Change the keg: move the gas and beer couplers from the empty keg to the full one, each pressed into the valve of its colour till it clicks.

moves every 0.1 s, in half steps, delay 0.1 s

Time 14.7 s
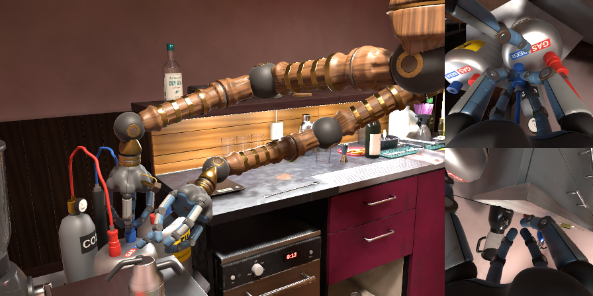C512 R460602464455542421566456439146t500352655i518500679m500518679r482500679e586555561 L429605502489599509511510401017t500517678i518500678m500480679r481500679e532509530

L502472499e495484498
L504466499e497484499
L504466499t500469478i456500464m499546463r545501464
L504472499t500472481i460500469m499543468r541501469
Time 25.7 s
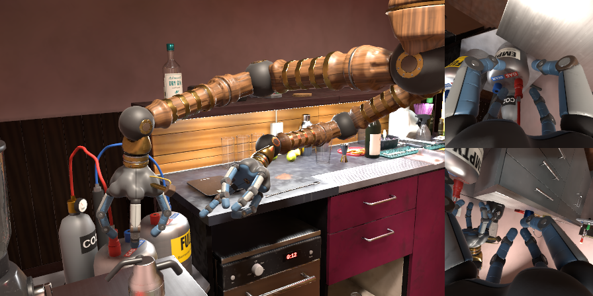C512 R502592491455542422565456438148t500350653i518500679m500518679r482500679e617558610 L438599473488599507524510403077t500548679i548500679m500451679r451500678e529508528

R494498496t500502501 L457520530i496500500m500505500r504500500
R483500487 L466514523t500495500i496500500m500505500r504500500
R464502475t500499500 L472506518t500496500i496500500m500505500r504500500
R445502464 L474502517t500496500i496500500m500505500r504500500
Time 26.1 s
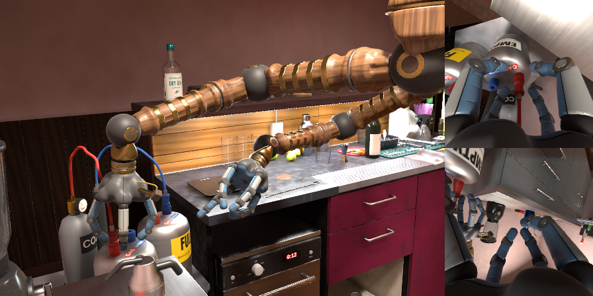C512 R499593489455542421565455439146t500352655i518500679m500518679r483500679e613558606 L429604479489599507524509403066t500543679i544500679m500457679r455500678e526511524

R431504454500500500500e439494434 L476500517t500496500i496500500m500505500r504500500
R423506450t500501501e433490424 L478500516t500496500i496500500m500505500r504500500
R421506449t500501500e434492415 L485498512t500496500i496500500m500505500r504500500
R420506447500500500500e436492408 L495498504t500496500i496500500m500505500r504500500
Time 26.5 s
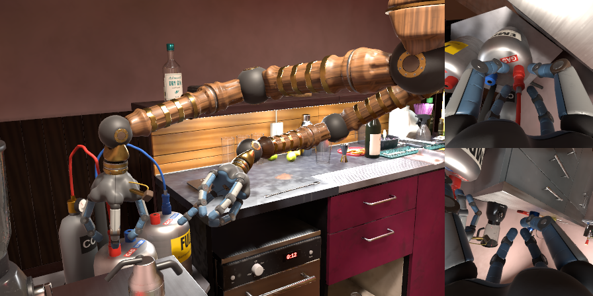C512 R483594479456543421566455439147t500350654i518500679m500518679r482500679e599556590 L423605482488599507524510403056t500538679i539500679m500463679r460500678e524511522

R421504449501500502500e439488403 Lt500496500i496500500m500505500r504500500
R424504452t500499499e444484401 Lt500496500i496500500m500505500r504500500
R440508462 Lt500496500i496500500m500505500r504500500
R462516475 Lt500496500i495500500m500505500r504500500
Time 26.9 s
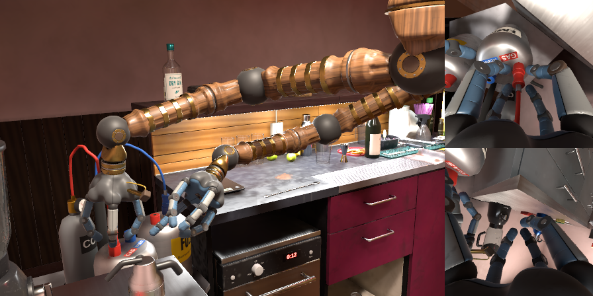C512 R465596468457542420566455440146t500352655i518500679m500518679r482500679e588554569 L423605482488599507524510403045t500533679i535500679m500468679r464500678e524511522

R479522488500502500500 Lt500496500i495500500m500505500r504500500
R492526496497502499500 Lt500496500i495500500m500505500r504500500
R502524499494502496500t500499499 Lt500496500i495500500m500505500r504500500
R505520502494502494500 Lt500496500i495500500m500505500r504500500
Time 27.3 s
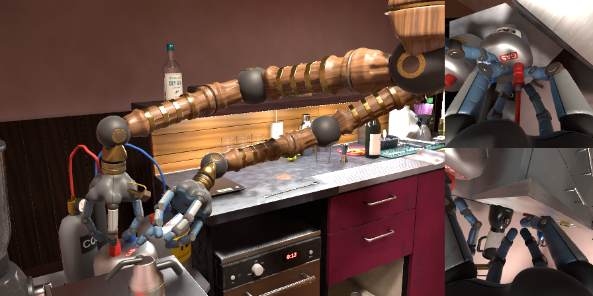C512 R460601465457542420566454441147t500351654i518500679m500518679r483500679e586555562 L423605482488599507524510403034t500528679i529500679m500474679r469500679e524511522

R504522501494500494500t500495496 Lt500496500i495500500m500505500r504500500
R504520501493500492500t500493494 Lt500496500i495500500m500506500r504500500
Lt500496500i495500500m500503500r504500500
Rt500497496 Lt500496500i495500500m500501499r505500500
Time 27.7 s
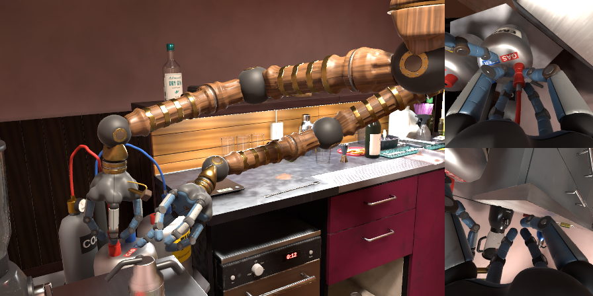C512 R461602465456542421567456440149t500349653i518500679m500518679r483500679e586555561 L423604482488599507524510404025t500523679i524500679m500478680r473500679e523512522

R503514508489500487500t500498498 Lt500496500i495500500r505500500
Rt500498498 Lt500496500i495500500r505500500
Rt500496496 Lt500501500i494500500r505500500
Rt500498497 Lt500494497i490501495m499511495r509500496
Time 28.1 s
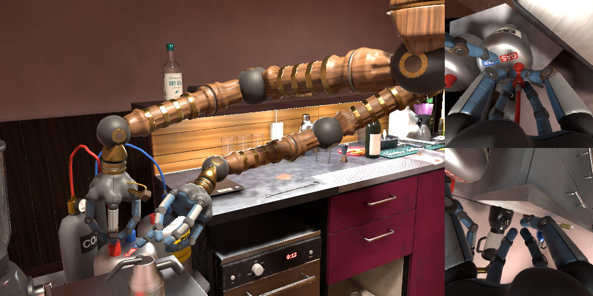C512 R461602465456542421566456439148t500350654i518500679m500518679r483500679e586555561 L423604482488599507524510403022t500519679i519499680m501477679r478500679e523512522

Rt500500499 Lt500481488i472501481m499530482r527501482
Rt500501500 Lt500469479i457500464m500544466r543500466
Rt500496496 Lt500467476i454500459m500547461r546500461
R506512500t500493494 Lr545500462
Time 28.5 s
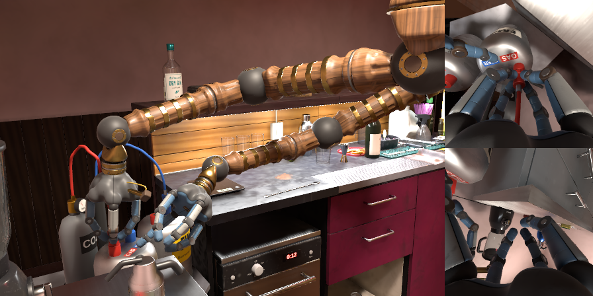C512 R460602466455542421566456439145t500353656i518500679m500518679r483500679e586555562 L423605482488599507524510403017t500517678i517500678m500480678r480500678e523512522

hold
Rt500494494 L501494502i455500461
Rt500497496 L502490499
L502484499
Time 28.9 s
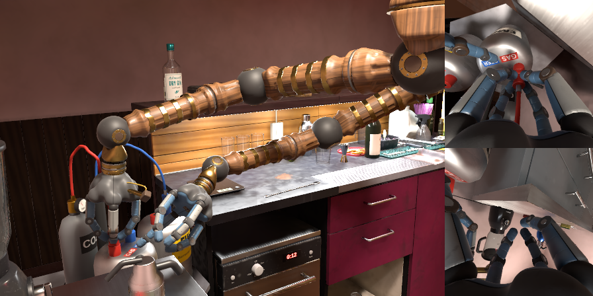C512 R461602465456542421566456439148t500350653i518500679m500518679r483500679e586555561 L423605482488599507524510403017t500517677i517500678m501480678r480500678e523512522

Rt500496496 L502478499
Rt500494494 L502470499
Rt500494494 L502464499e495480498
Rt500497496 L502464499
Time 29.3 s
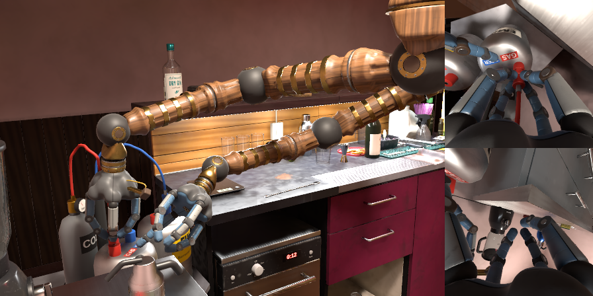C512 R460602465456542421567456440148t500350653i518500679m500518679r483500679e586555561 L423601482488599507524510403017t500517677i517500678m500480678r480500678e524509523

Rt500497497 L503468501
Rt500496496 L505466509500498500500
L509462520500494500500
R505504507490500489500t500498497 L517472543500488500500e523484524
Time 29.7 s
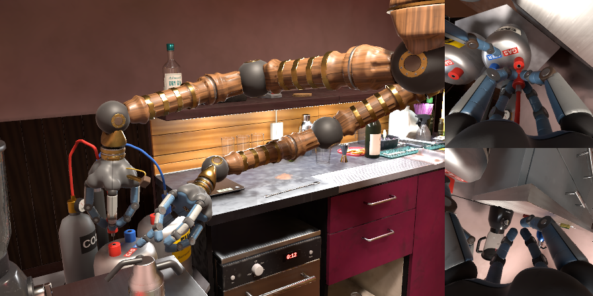C512 R460602465456542421567456440149t500349653i518500679m500518679r483500679e586555561 L423593483487599507526510404017t500517677i517500678m501480678r480500678e525505525

R505488507493500492500t500498498 L526488569500480500500e535492534
R515472512496502495500t500499499 L535498587500476500500e549502544
R533462520499500498500e512494553 L540498596500474500500e553506543
R556470533500500500500t500504503e527498571 L543498597500474500500e554508538
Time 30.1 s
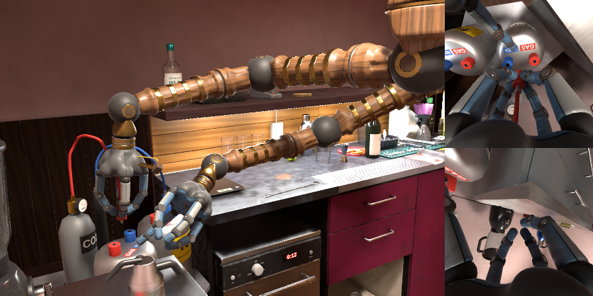C512 R462600467456543421566456439150t500348651i518500679m500518679r483500679e588555569 L429592499487599505540510409017t500517677i517500678m500480678r480500678e537504535

R573474545e544506582 L540496596500474500500e550506535
R585488551e554520587 L540504590499476498500e544512529
R586488553t500498499e557520584 L533502582500478500500e538510523
R584490553e561516578 L526502567500482500500r544500464e529510517
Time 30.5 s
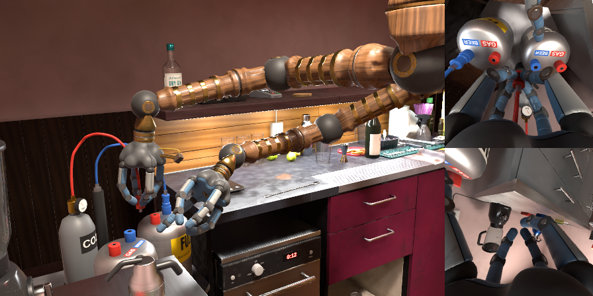C512 R478595477455543422565456439144t500353656i517500679m500518679r483500679e599556590 L437592520486599502557510419017t500517677i517500678m500480678r480500678e549504542

R586490553t500499499e564514573 L522502552500486500500e520510510
R581490550t500502501e565514564 L518502540500490500500e513508508
R573490545e559514554 L516502533500492500500
R559492535t500499499e547510539 L510500524500494500500
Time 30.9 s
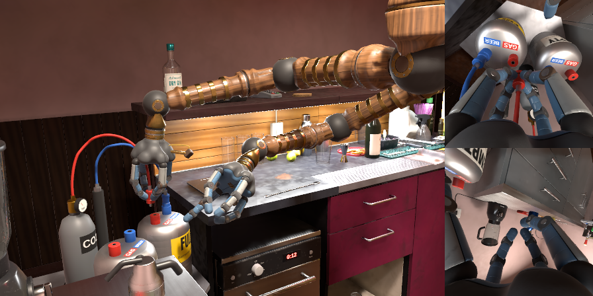C512 R495593488455543421565456439146t500351654i517500679m500518679r483500679e613558605 L441593531486599501566510425017t500517677i517500678m500480678r480500678e554505545

R540496524e531508523 L506498511r545500463
R523496511e517506511 L503498501
Re504504501 L501500497501500502500
R504498499
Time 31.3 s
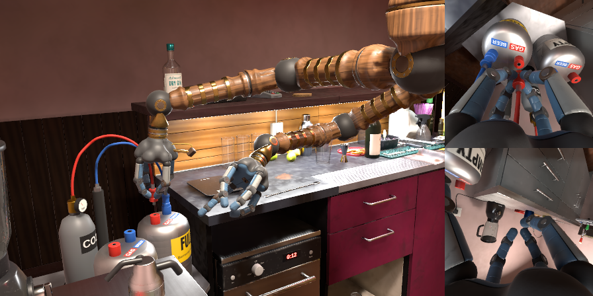C512 R502592493456543421566456439148t500350653i517500679m500518679r483500679e618559609 L442593533486599501567510427017t500517677i517500678m500480678r480500678e554505545

L504498499
hold
hold
hold
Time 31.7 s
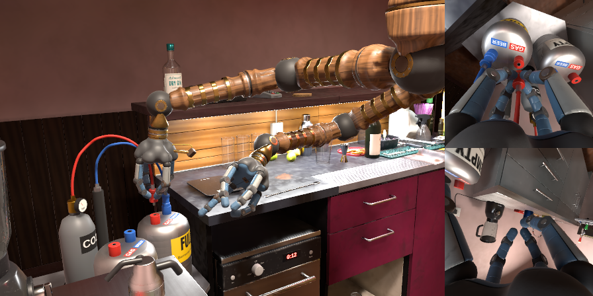C512 R502592493456543421566455439148t500350653i517500679m500518679r483500679e618559609 L442593533486599501568510427017t500517677i517500678m500480678r480500678e554505545

L502510499498502501500
L504524499
L504528499498500501500
L502526499
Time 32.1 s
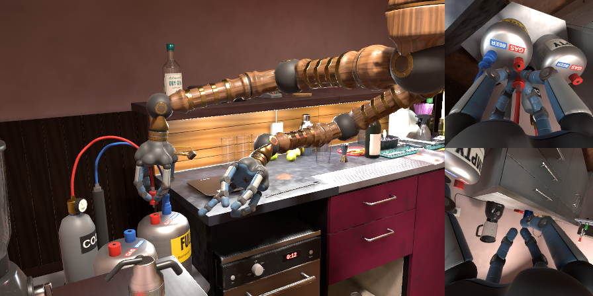C512 R502592493456543421566455439148t500350653i517500679m500518679r483500679e618559609 L442597533486599500567510426017t500517677i517500678m500480678r480500678e554508545

L504524499
L504520499
L503516501
L502516499
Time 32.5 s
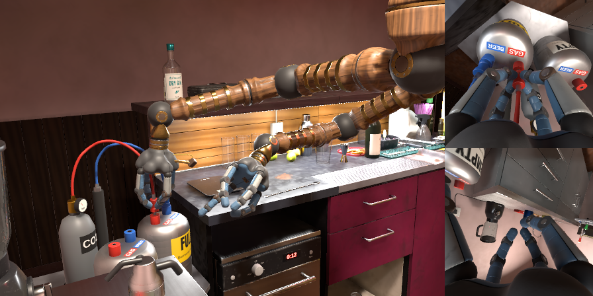C512 R502592493456543421566455439148t500350653i517500679m500518679r483500679e618559609 L442602533486599500567510427017t500517677i517499678m500480678r480500678e554511545

L504522499e492512494
L504530499
L503532497
L501538497
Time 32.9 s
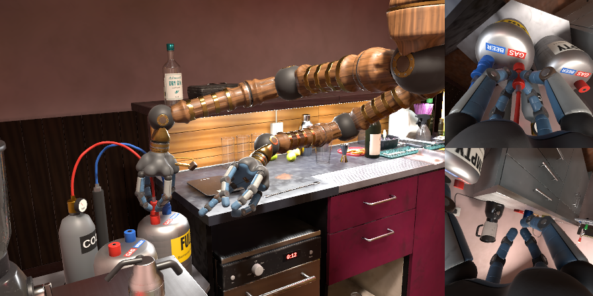C512 R503592493456543421566456439148t500350653i517500679m500518679r483500679e618559609 L442604533485599500567510427017t500517677i517499678m500480678r480500677e554513544

L501532497
L504528499
L504520499
L504508499
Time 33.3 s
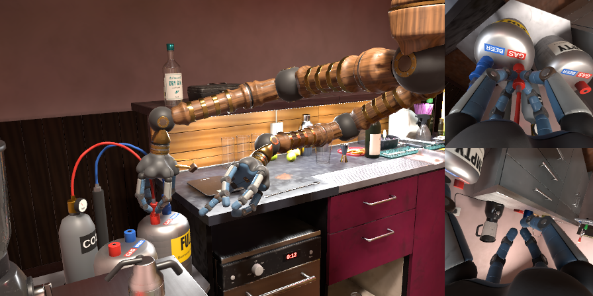C512 R503592493456543421566456439148t500350653i517500679m500518679r483500679e618559609 L442605533485599500567510427017t500516677i517499678m500480678r480499677e553513544

L504500499
L504494499
L504492499
hold
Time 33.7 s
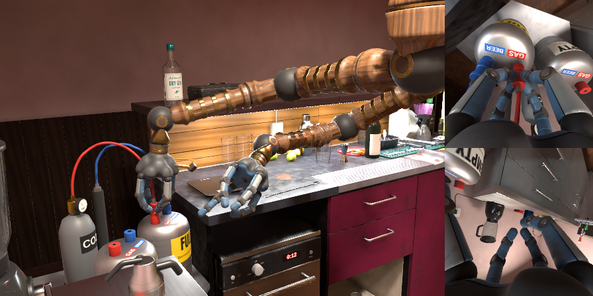C512 R502592493456543421566455439148t500350653i517500679m500518679r483500679e618559609 L442605533486599500567510427017t500517677i517499678m500480678r480500678e554513544

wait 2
L504494499t500475483i464501472m500537473r536500474
Lt500491495i486500492m500514493r514500493
Lt500501500i501500500m500500501r500500501
L504494499t500501500m500499500r499500500
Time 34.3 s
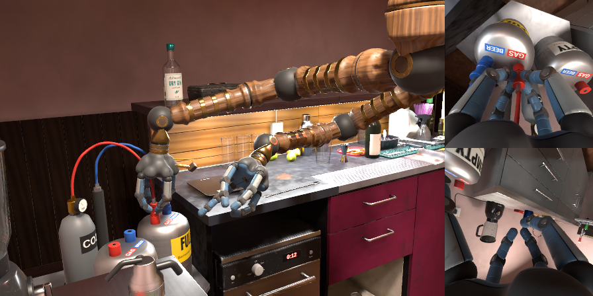C512 R502592493456543421566455439148t500350653i517500679m500518679r483500679e618559609 L442605533486599500567510427019t500518678i518499679m500479679r479500679e554513544

L510488499t500502499i501500499m500499499r499500499
L519480500t500502499i501500499m500499498r499500498e508488506
L525478500t500506500i507500500m500497498r496500499
L534478499t500512501i514501501m500492498r490500499
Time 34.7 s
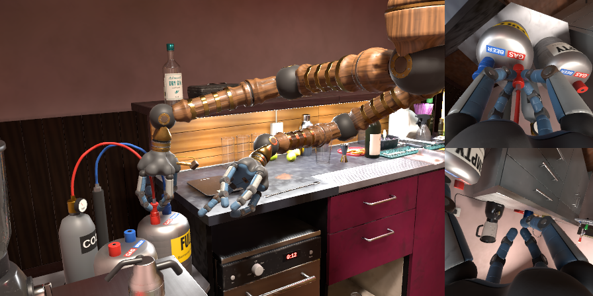C512 R502592493456543421566455439148t500350653i517500679m500518679r483500679e618559609 L444602533486599500567510427030t500521677i521499678m500472680r473500679e556510546

L554476498t500517502i518501501m500486498r483501499
L571470498t500515502i516501501m500485498r482501499
L580458499t500510501m500490500r490500500e566478526
L582446497i505500500m500498501r499500501e567462523
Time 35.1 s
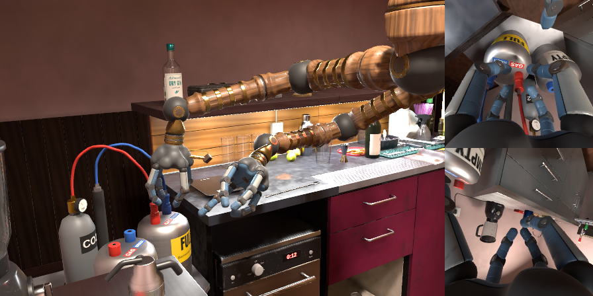C512 R502592493456543421566455439148t500350653i517500679m500518679r483500679e618559609 L458596533485599500567510426062t500539679i539500679m500457678r456500678e570506552

L577436496
L571430496
L563434497r502500500
L554440496e542466506
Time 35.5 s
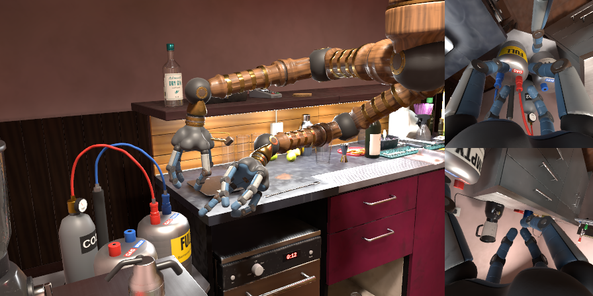C512 R502592493456543421566455440148t500350653i517500679m500518679r483500679e618558609 L474581532485599500567510426062t500541679i540500679m500459679r459500679e585497555

L539456497e529468503
L525470498e515484501
R501498497 L512484498
hold
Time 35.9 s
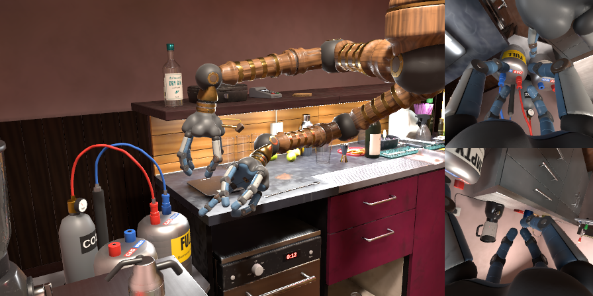C512 R502592493456543421566455439148t500350653i517500679m500518679r483500679e618559609 L479574532485599500567510426062t500541679i540500679m500459679r459500679e591492556

hold
hold
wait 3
L501500497
hold
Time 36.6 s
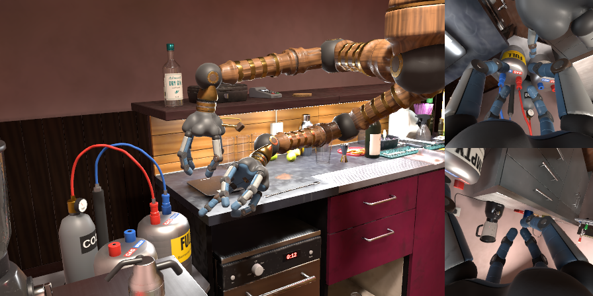C512 R502592493456543421566455439148t500350653i517500679m500518679r483500679e618559609 L479574532486599500567509427062t500541679i540500679m500459679r459500679e591492556

hold
L501498497
hold
hold
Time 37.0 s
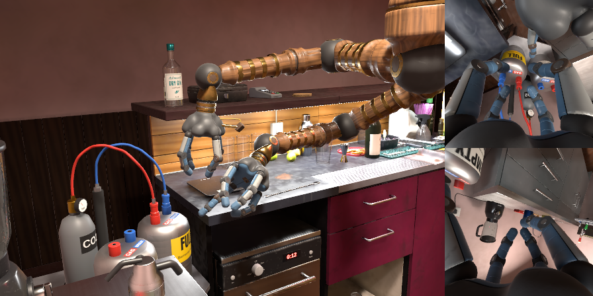C512 R502592493456543421566455439148t500350653i517500679m500518679r483500679e618559609 L479575532486599500567509427062t500541679i540500679m500459679r459500679e590492556

hold
hold
hold
hold
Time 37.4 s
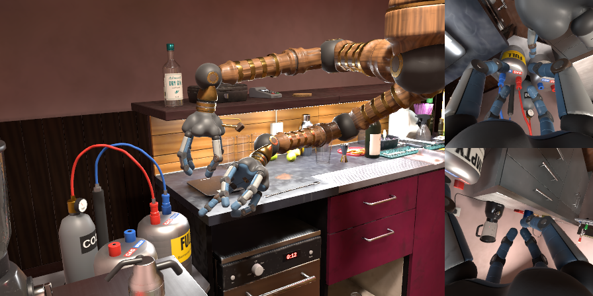C512 R502592493456543421566455439148t500350653i517500679m500518679r483500679e618559609 L479575532486599500567509427062t500541679i540500679m500459679r459500679e590492556

done
